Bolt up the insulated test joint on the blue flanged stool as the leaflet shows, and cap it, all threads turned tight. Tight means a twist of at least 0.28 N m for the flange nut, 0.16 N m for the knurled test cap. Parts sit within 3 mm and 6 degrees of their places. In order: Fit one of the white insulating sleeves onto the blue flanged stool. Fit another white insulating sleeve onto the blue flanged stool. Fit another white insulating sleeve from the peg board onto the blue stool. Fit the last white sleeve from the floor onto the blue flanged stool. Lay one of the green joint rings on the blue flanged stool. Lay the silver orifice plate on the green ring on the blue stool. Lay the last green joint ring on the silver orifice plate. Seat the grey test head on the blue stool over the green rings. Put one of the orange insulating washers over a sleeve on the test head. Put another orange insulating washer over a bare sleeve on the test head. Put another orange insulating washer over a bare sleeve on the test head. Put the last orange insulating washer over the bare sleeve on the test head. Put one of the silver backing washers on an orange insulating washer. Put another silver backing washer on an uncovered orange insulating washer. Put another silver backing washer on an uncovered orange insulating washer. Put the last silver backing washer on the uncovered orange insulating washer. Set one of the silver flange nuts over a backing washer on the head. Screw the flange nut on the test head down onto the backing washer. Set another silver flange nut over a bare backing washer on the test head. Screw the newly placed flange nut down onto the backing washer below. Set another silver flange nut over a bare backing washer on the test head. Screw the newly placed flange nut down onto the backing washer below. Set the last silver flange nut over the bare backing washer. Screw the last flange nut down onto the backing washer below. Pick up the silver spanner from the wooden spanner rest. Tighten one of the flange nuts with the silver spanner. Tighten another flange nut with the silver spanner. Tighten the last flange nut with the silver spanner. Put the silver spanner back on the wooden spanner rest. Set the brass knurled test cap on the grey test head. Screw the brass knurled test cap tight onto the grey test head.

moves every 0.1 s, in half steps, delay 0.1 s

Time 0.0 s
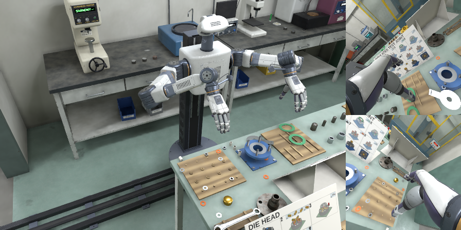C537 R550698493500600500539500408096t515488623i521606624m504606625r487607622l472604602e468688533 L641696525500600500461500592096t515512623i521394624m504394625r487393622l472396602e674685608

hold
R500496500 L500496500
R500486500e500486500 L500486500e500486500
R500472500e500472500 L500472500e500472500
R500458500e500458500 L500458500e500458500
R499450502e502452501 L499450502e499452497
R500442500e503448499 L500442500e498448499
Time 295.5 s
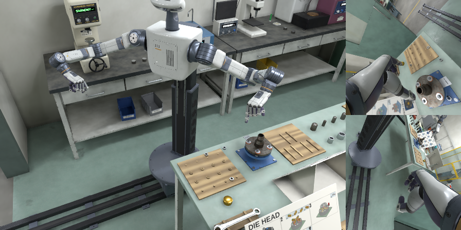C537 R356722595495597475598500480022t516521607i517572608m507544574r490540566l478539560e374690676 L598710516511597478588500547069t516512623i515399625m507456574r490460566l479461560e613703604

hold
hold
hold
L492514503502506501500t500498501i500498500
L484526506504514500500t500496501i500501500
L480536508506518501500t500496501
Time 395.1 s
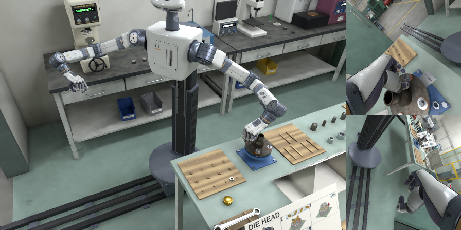C537 R356722595495597475598500481022t516521607i517572608m507544574r490540566l478539560e374690676 L598748517500600500597500523015t515474624i516432626m506457573r490459565l478460558e612705598

L500480500500478500500r500501501l500501501
L500488500500468500500
L500496500500462500500
L499500502500460500500l501500501
L500500500500460500500
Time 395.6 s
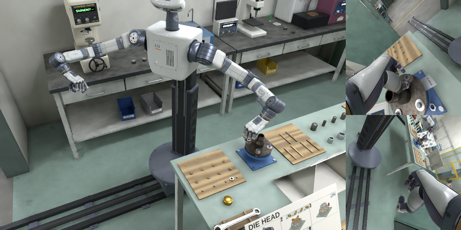C537 R356722595495597475598500480022t516521607i517572608m507544574r490540566l478539560e374690676 L598745517500600500589500545015t515474624i516432626m506457574r490460566l478461559e609707604

L500498500500460500500
L500498500500460500500
L500500500500460500500
L500500500498460499500
L500498500498458499500
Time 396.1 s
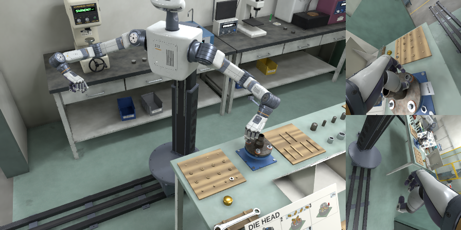C537 R356722595495597475598500480022t516521607i517572608m507544574r490540566l478539560e374690676 L598745517500600500572500570015t515474624i516432626m506457574r490460566l479461560e606710610

L499498502500458500500
L500500500500460500500
L500500500500462500500
L500500500500460500500
L500498500500460500500
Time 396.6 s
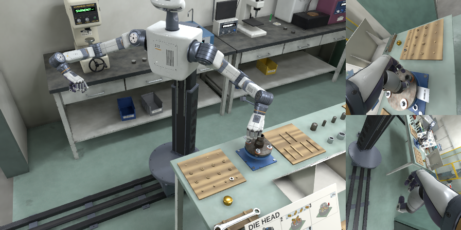C537 R356722595495597475598500480022t516521607i517572608m507544574r490540566l478539560e374690676 L598744517500600500541500591015t515474624i516432626m506457574r490460566l479461560e599714617

L500500500500460500500
L500500500500460500500
L500500500500460500500
L498498499500460500500
L500500500500460500500
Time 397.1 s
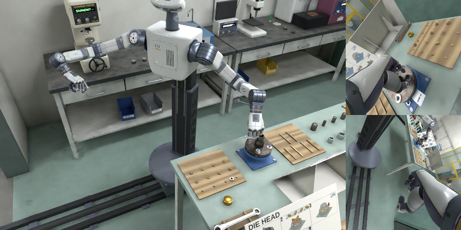C537 R356722595495597475598500480022t516521607i517572608m507544574r490540566l478539560e374690676 L598744517500600500511500599015t515474624i516432626m506457574r490460566l479461560e593718618

L502500501500460500500
L504502502500458500500
L505504503500458500500r501500500
L505506503502458501500
L507506503502458501500
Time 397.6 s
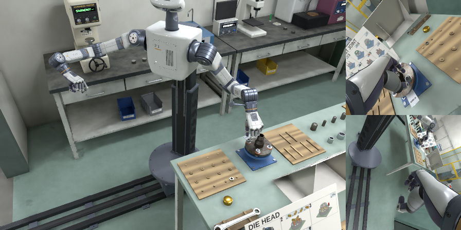C537 R356722595495597475598500480022t516521607i517572608m507544574r490540566l478539560e374690676 L597743516501600499474502597015t515474624i516432626m506457574r490460566l479461560e584726616

L506506501501458503500
L504508500501460503500r500499500
L503506499503464504500
L503504499504470502500
L504504500502480501500
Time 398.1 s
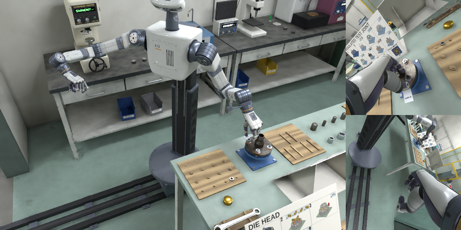C537 R356722595495597475598500481022t516521607i517572608m507544574r490540566l478539560e374690676 L597744517500600499444501583015t515474624i516432626m506457574r490460566l479461560e577732611

L504508502502488501500
L505516504
L505524503m500499501
L504528500e502494514
L501524503e511488519
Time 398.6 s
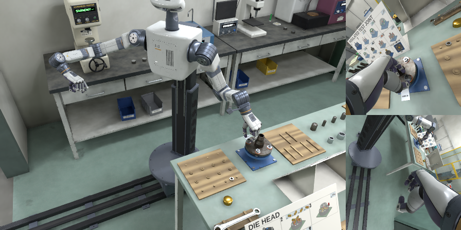C537 R356722595495597475598500481022t516521607i517572608m507544574r490540566l478539560e374690676 L597746517501600499438501578015t515474624i516432626m506457573r490460566l479461560e575733612

L498514508m500498502e516484523
L491506509e514486518
L483500503e515490510
L476500499m500501500e513492504
L472500502i500503499m500501499e512492508
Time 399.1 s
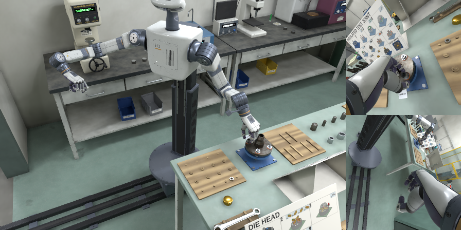C537 R357722595495597475598500481022t516521607i517572608m507544574r490540566l478539560e374690676 L595749518500600500438500578017t515474624i515429626m506455575r490460566l479461560e578730615

L477500511i500505499e511488519
L483500521i500506499e511484528
L493500528i500507499e514478536
L505502531e515474538
L517502528i499506499e517474535
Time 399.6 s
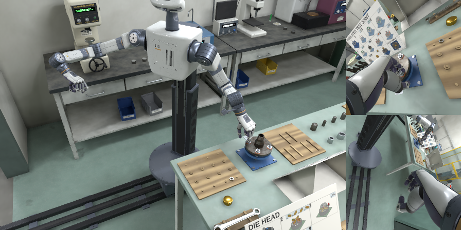C537 R356722595495597476598500480022t516521607i517572608m507544574r490540566l478539560e374690676 L591749520500600499438500579016t515474624i516431626m506456574r490460566l479461560e581727619

L529502523
L531502508i498497501
L530502497i499495501
L523500484i499495501
L515502478i499493501
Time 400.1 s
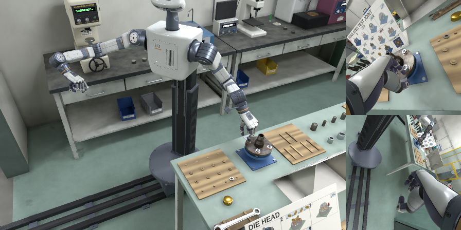C537 R357722595495597475598500481022t516521607i517572608m507544574r490540566l478539560e374690675 L597749524500600500438500578011t515474624i516439624m506456574r490460566l479461560e584722623

L504502473i499492501e517504475
L494502471i499493501e521500475
L483500474e518500476
L476500482e507504481
L472500493e502504492
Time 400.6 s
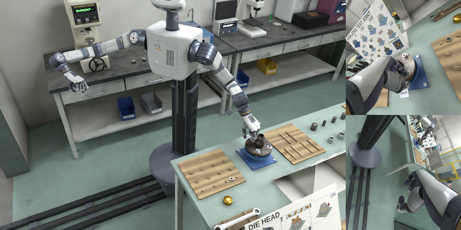C537 R357722595495597475598500480022t516521607i517572608m507544574r490540566l478539560e374690676 L596749518500600500438500578016t515474624i514429626m506456574r490460566l479461560e588723617

L474500503i500501500e504496502
L481500513i500503499e509488513
L487500523i500505499e511480523
L491500523e508482524
Li501508499e506488516
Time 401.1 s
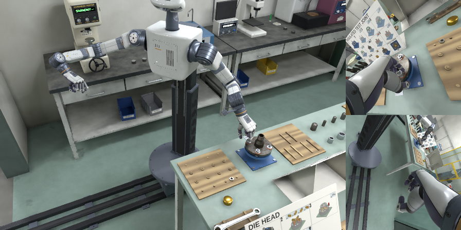C537 R356722595495597476598500480022t516521607i517572608m507544574r490540566l478539560e374690676 L591749520500600500438500579018t515474624i515426626m506456574r490460566l479461560e590720620

Li500509499
Li500507499
Li499504499
hold
L505500504i499499500
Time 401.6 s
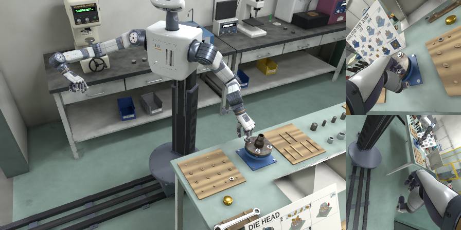C537 R357722595495597475598500481022t516521607i517572608m507544574r490540566l478539560e374690676 L591749521500600500438500579012t515474624i516437624m506456574r490460566l479461560e590720621

L509500513i499498501
L516500521i499497501
L526502519i498495501
L531502510i498494501
L532502498i498493501
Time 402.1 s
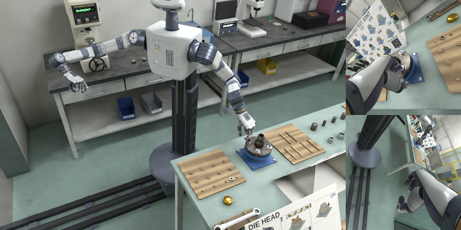C537 R356722595495597475598500481022t516521607i517572608m507544574r490540566l478539560e374690675 L593749524500600500438500579012t515474624i515438624m506456574r490460566l479461560e590717625

L528502487i498492501
L519502478i498491501
L507502472i498492501
L496500471i499495500
L492498474i500501500
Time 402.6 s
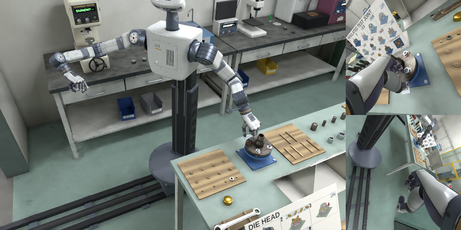C537 R357722595495597475598500481022t516521607i517572608m507544574r490540566l478539560e374690676 L598749521500600500438500578016t515474624i514429626m506456574r490460566l479461560e592718620

L499498479i501503500
L505500485i501504500
hold
hold
hold
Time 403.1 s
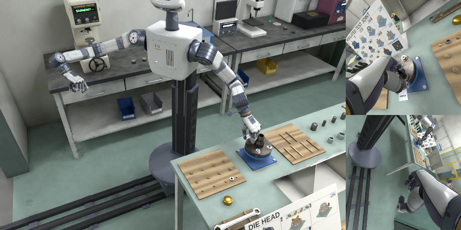C537 R356722595495597475598500480022t516521607i517572608m507544574r490540566l478539560e374690676 L597749517500600500438500578015t515474624i515432626m506457573r490460566l479461560e593719617

L500500504
L494500508m500498502
L487500505
L479500499m500500501
L473500500m500501499
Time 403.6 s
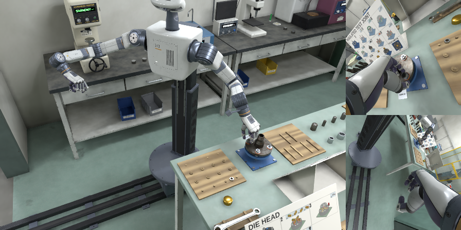C537 R357722595495597475598500481022t516521607i517572608m507544574r490540566l478539560e374690676 L595749518500600500438500578016t515474624i515430626m506456575r490460566l479461560e592720617

L474500508
L481500517i500504499
L491500524i500504499e494492526
L500500529e496486531
L510502529e498484532
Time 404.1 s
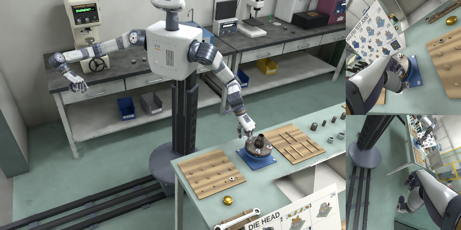C537 R356722595495597475598500480022t516521607i517572608m507544574r490540566l478539560e374690676 L591749521500600500438500579015t515474624i516432625m506457574r490460566l479461560e590719621

L524502525i499503499
L532500516i498499500
L534502503i498496501
L529504490i498494502
L520502481i499493501
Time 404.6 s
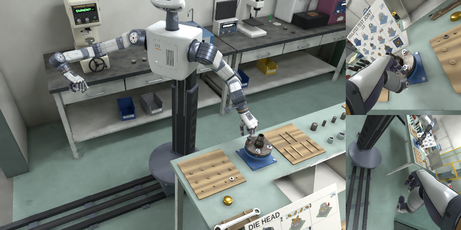C537 R357722595495597475598500481022t516521607i517572608m507544574r490540566l478539560e374690675 L596749524500600500438500578012t515474624i515437624m506457574r490460566l479461560e591717625

L509500473
L498500472i499494501
L487500472
L479500479
L475500488
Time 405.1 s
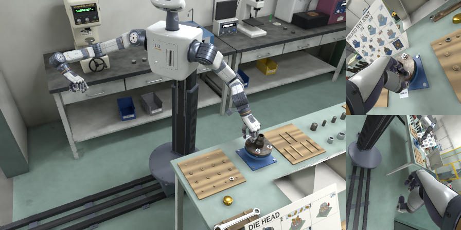C537 R357722595495597475598500480022t516521607i517572608m507544574r490540566l478539560e374690676 L596749518500600500438500578016t515474624i514429626m506457574r490460566l479461560e593719618

L476500499i501502500
L477500507i501504499
L482500518i501505499
L489500523i500504499
L500500529i500505499
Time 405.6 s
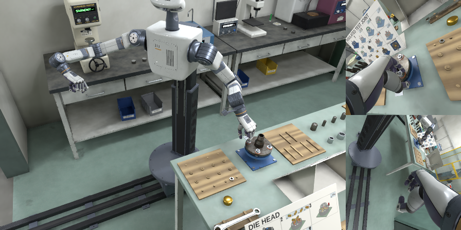C537 R356722595495597475598500480022t516521607i517572608m507544574r490540566l478539560e374690676 L591749520500600500438500579016t515474624i516429626m506457574r490460566l479461560e590720619

L511500528i500506499e500482533
L524502525i499504499e504480529
L532502517
L534502503i498496501
L531502491i498494501
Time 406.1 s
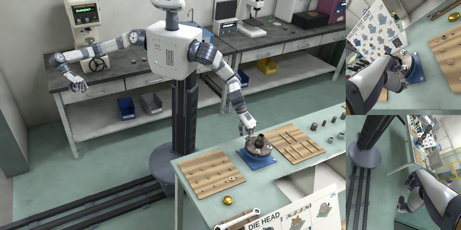C537 R356722595495597475598500481022t516521607i517572608m507544574r490540566l478539560e374690675 L594749524500600500438500579011t515474624i516439624m506457574r490460566l479461560e591717625

L521502479i498492502
L510502474i499494501
L498500472i499493501
L488500474
L479500479
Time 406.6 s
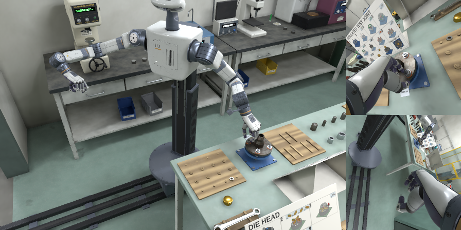C537 R357722595495597475598500481022t516521607i517572608m507544574r490540566l478539560e374690676 L597749519500600500438500578016t515474624i514429626m506457574r490460566l479461560e593718619

L477500489i500502500
L476498499i501503500
L476500508i501504500
L482500518i501504499
L489500523i500505499
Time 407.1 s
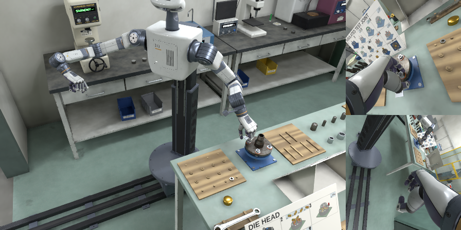C537 R357722595495597475598500480022t516521607i517572608m507544574r490540566l478539560e374690676 L592749518500600500438500578016t515474624i515429626m506457574r490460566l479461560e592720618

L500500529
L511500528i499506499
L524500525e504480529
L532500516e508482520
L532502502i499496501e512486508
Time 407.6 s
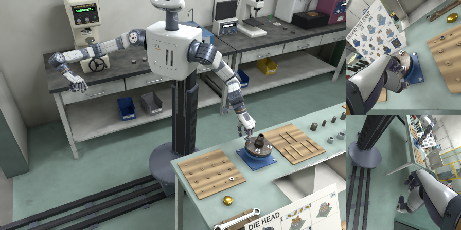C537 R356722595495597475598500481022t516521607i517572608m507544574r490540566l478539560e374690676 L593749524500600500438500579012t515474624i516438624m506457574r490460566l479461560e590717624

L527502491i499495501
L518500480i499494501
L510502474i499492502
L499502471i499492501
L491502472
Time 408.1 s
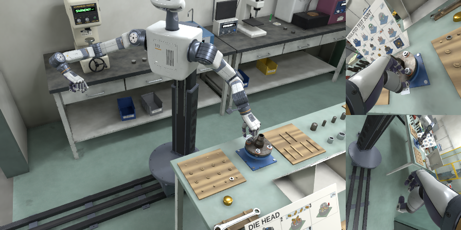C537 R357722595495597475598500481022t516521607i517572608m507544574r490540566l478539560e374690676 L598749520500600500438500578015t515474624i514431626m506457574r490460566l479461560e594717621

L494500475i500497500
L502498481i500501500
L507498490i500502500
Li501503500
Lm500499501
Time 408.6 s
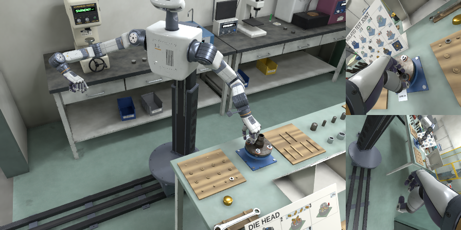C537 R356722595495597475598500480022t516521607i517572608m507544574r490540566l478539560e374690676 L597749517500600500438500578015t515474624i515431626m506458573r490460566l479461560e594718617

hold
Lm499498502
Lr500500501
hold
L502500501m500498502r499500501
L497500507
L490500506m500498502
L483500503
